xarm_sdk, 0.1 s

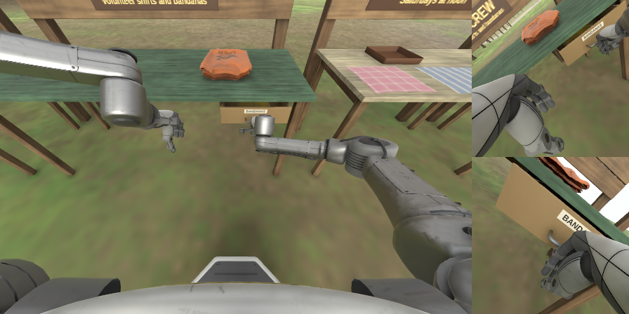R 773 -93 665, 22 0 -98, 98 0 22, 2, tips 17 41 134, 25 60 135, 6 60 135, -11 60 131. L 524 205 853, 0 0 -100, -100 2 0, 55, tips 13 -15 134, 25 -86 135, 6 -86 136, -11 -87 131. Base. Head 0 50. Camera 131 1 1237, 64 0 -77, 0 -100 0
right.set_servo_cartesian([773.5, -93.0, 664.5, 167.5, 0.2, 90.1])
right.set_gripper_position(16)
right.move_thumb(17.0, 41.4, 134.2)
right.move_index(25.1, 59.6, 135.0)
right.move_middle(6.3, 59.6, 135.4)
right.move_ring(-11.3, 60.1, 131.4)
left.set_servo_cartesian([523.9, 204.9, 853.1, 179.9, -0.1, -91.1])
left.set_gripper_position(449)
left.move_thumb(12.7, -14.9, 134.3)
left.move_index(24.8, -85.9, 135.3)
left.move_middle(6.3, -85.9, 135.5)
left.move_ring(-11.2, -86.6, 131.4)
base.move(0.0, 0.0, 0.0)
head.move(0.1, 50.0)

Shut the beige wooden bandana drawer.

right.set_servo_cartesian([781.2, -94.6, 665.4, 168.0, 0.2, 90.0])
right.set_gripper_position(50)
right.move_thumb(17.2, 41.1, 134.7)
right.move_middle(6.3, 68.5, 137.3)
right.move_ring(-11.3, 60.8, 131.4)
left.set_servo_cartesian([524.2, 204.6, 853.0, 179.8, -0.1, -91.1])
left.set_gripper_position(450)
left.move_thumb(12.4, -15.0, 134.3)
left.move_middle(6.5, -86.7, 135.4)
base.move(-0.1, 0.0, 0.0)
